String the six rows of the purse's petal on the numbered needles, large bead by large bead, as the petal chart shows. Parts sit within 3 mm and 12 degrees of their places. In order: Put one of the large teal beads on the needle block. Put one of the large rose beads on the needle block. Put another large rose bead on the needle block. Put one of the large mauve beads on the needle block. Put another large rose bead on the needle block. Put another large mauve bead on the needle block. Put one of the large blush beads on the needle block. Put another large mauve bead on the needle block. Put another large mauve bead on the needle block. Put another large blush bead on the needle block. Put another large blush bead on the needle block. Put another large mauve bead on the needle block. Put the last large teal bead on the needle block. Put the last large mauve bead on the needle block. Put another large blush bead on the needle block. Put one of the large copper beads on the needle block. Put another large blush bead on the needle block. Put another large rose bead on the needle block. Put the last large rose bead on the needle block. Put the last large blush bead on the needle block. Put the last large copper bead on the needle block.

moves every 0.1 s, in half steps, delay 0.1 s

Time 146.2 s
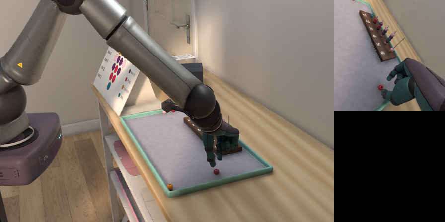C523 R526636490500600500554500584012t515528624i515567626m506543574r490541566l479539559e452522467

hold
R498516498
R500530498e518518498
R500538498
R498534500
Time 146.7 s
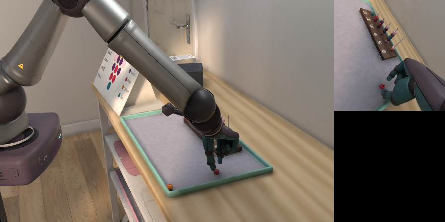C523 R526639490500600500555500584012t515528624i515567626m506543574r490541566l479539559e453523467

R498524500
R498516498
R498510498
hold
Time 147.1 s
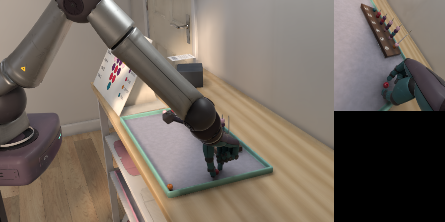C523 R526644490500600500555500584012t515528624i515567626m506543574r490541566l479539559e455526466

hold
Rt500505500i501493500
R498500500
R498500500500500502500t500505500i501492499
Rt500504500i501492499
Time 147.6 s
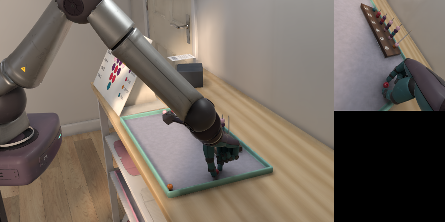C523 R526644490500600500555499584007t515531624i515563626m506543574r490541566l479539559e456526466

Rt499500500i500496500
Rt500504498i501494498m500500499
Rt501509497i502491497m500500497r500500497l500500498
Rt501510497
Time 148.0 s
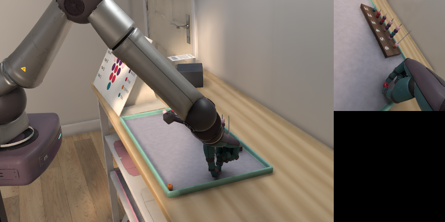C523 R526644490500600500555500584004t515532625i516559626m506543574r490541566l479539559e456526466

R498498498t501510497i501491497m500500497l501500497
R498486500m500500497r499500497
R500470506m500500497l501501497
R509442526m500500497r500500497
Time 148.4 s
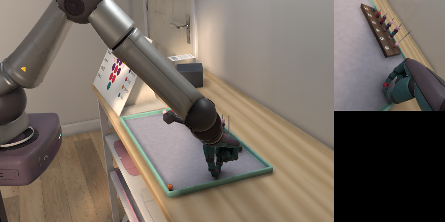C523 R526643490499600500555500584003t515533624i516558626m506544570r490541562l479539556e456526466

R517422546
R528410567m500500497r500501497l500500498
R532408581
R536412589m500500497r500501497l500500498
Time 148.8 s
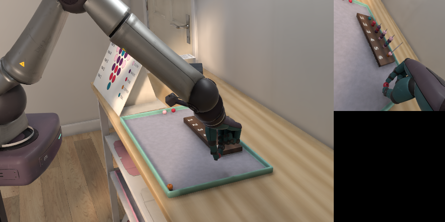C523 R528632497500600500555500584003t515533624i516558626m507544567r490541559l479540554e452521472

R536416593
R538426595m500501498r500501499l500501499
R536438591
R528466569e509504544
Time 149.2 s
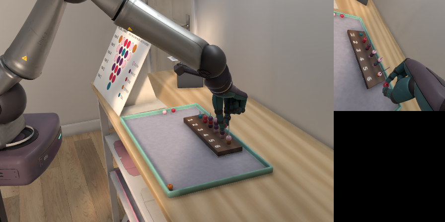C523 R535618513499600500555500584003t515533624i516558626m507544564r490542556l479540552e449517482

R517492548
hold
R502504508
hold
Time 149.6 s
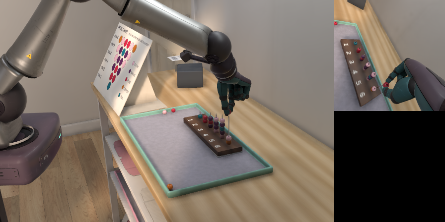C523 R538614523499600500555501584003t515533624i516558626m507545564r490542556l478541551e451518488

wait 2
R498500500
R498502500
R498506500
R498508500
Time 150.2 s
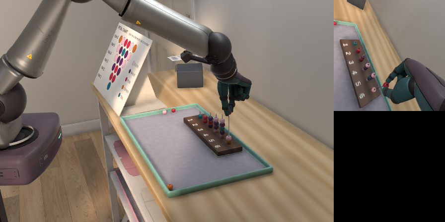C523 R539615523499600500555500584003t515533624i516558626m507545564r490542556l478541551e451518488

R498512498
R498512498
R498510498
hold
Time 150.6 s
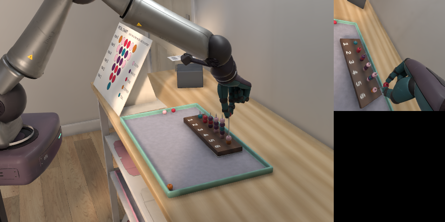C523 R539617523499600500555500584003t515533624i516558626m507545564r490542556l478541551e452519488

hold
hold
R498512498
R498528498
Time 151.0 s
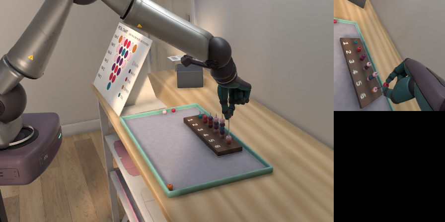C523 R539618523499600500555500584003t515533624i516558626m507545564r490542556l478541551e452519488

R498548498
R498560498
R498558500
R498548500t501507498i501493498m500500499l500501500
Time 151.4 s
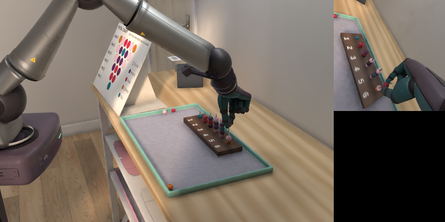C523 R539626523499600500555500584003t515533624i516558626m507545564r490542556l478541551e455522487

R498532498t500502499i500498499
R498518498t500499500i500501500m500500501l500499500
Rt500497500i500503500m500500501l500499500
R498496498t500495500i499505500
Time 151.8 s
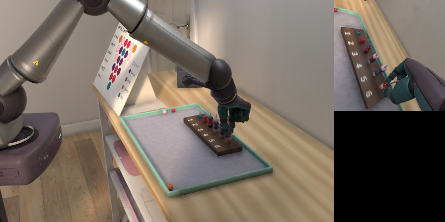C523 R539632523499600500555500584006t515531624i516560626m507545564r490542556l478541551e459525486

R498482498500500498500t500496500
R498464498t500499500i499505500m500500502r500499502l501499503
R498436498i500503500m500497504r500498506
R496418502m500498505l501498504
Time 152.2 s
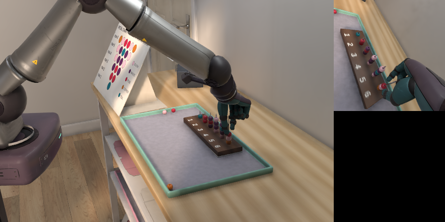C523 R539628523500600500555500584012t515528624i515565626m507545565r490542558l478540553e457524486

R492422512m500500503l500499505
R483442526500502500500m500500502r500500502
R469470557504508504500m500500502r500500502l500501503e473480535
R456490587506514508500i500499500r500500502
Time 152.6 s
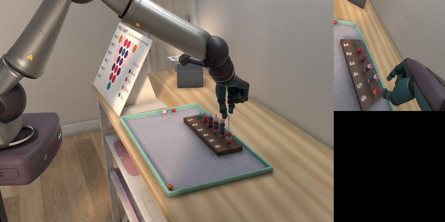C523 R537617526500600500555500583011t515528624i515566626m507543569r490540563l478539558e452519488

R447506607508520512500m499500502r500500502
R443516613510524514500m499500502r500500502
R441522613512528514500m500500502
R441524613514530514500m500500502
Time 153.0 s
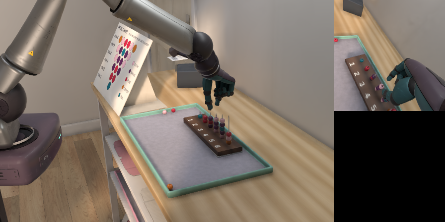C523 R528618544493600506565500576011t515528624i515566626m506543572r490540566l479539559e447516495

R441526613516532514500m500501502
R443528613518532514500
R443532613518532514500
R443534611518530512500
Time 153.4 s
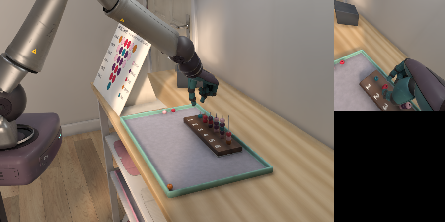C523 R518623564487598517578500563011t515528624i515566626m506543574r490540566l479539559e445516503

R441536611518530512500
R441538609516528510500
R444542605514524508500
R448544599512520506500
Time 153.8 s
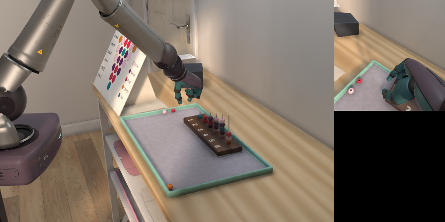C523 R508629584484594529588500548011t515528624i515566626m506543574r490540566l479539559e445519511

R460540575510514504500
R471532549
R485518522
R492508508
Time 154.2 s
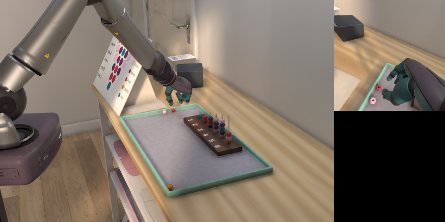C523 R501636596484592535591500541011t515528624i515566626m506543574r490540566l479539559e449524516

hold
hold
hold
R498514504
R496528510e528526499
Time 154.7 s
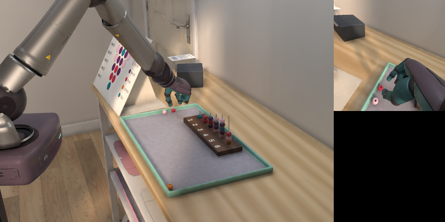C523 R501637597484592535591500541011t515528624i515566626m506543574r490540566l479539559e451525516

R494536512e534532499
R494532510e530530497
R494522506e522524497
R494514504e514518500
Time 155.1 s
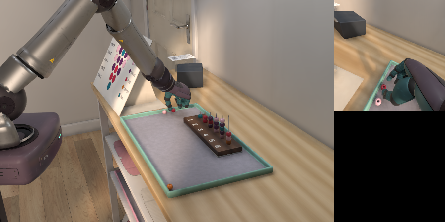C523 R500642599484592535591500541011t515528624i515566626m506543574r490540566l479539559e455530516

Re508510500
hold
Rt500499501
Rt500504501i500494500
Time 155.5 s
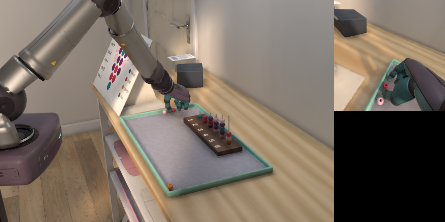C523 R500644600484592535591500541011t515528624i515566626m506543574r490540566l479539559e457531515

Rt500504500
Rt500506500i501493500
Rt500507500i501494500
Ri501493500
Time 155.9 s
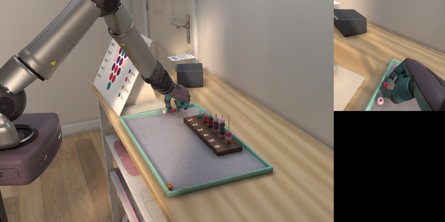C523 R500644600484592535591500541005t515531625i516560626m506543574r490540566l479539559e457531515

Rt500505498i501495498
Rt500509496i501491496m500500497r500500497l500500498
R498502500t500511496i501490496l501500497
R498498498t500512497i501490497m500500497r500500497
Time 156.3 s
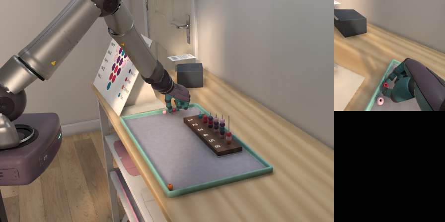C523 R500644600484592535591500541003t516532625i516558626m506544573r490540565l479539559e457531515

R500488496m500500497r500500497l501501498
R504474488m500500497l500500498
R515458466500496500500t501508498i501492498m500500497r500500497l500500498
R527446437498492500500t501505498i501494498m500500497l500500498
